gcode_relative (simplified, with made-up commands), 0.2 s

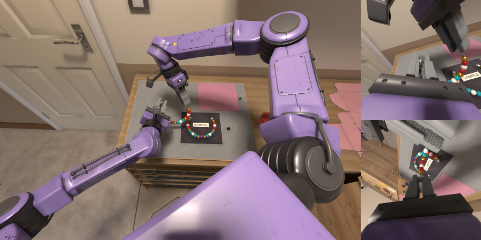R 448 -276 983, -45 -17 -87, 89 -8 -45, 14. L 494 -193 974, 73 -65 -21, -67 -63 -40, 14. Base. Head -32 58. Camera 109 -37 1504, 44 -28 -85, -54 -84 0

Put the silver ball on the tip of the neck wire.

T1 G91 G1 X0.0 Y0.0 Z0.0 A0.0 B0.0 C0.0 S0.4
T2 G91 G1 X0.3 Y-0.7 Z0.8 A0.3 B0.1 C-0.2 S0.2
